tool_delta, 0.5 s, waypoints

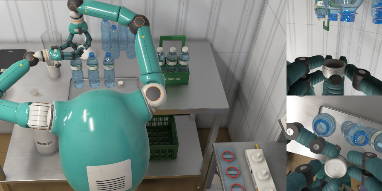R -281 1082 1404, -1 100 -1, 93 1 38, 34, tips 0 -26 145, 12 25 146, -12 25 147. L -287 1090 1400, 93 -2 37, -37 1 93, 25, tips 0 21 145, 12 -21 146, -12 -21 146. Base. Camera 1384, 2 71 70, 100 -3 0

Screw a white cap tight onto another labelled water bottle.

R498502500500500500493t500500500i500494500m500493500 L500500501500500500485t500492498i500505499m500504498 B500500500
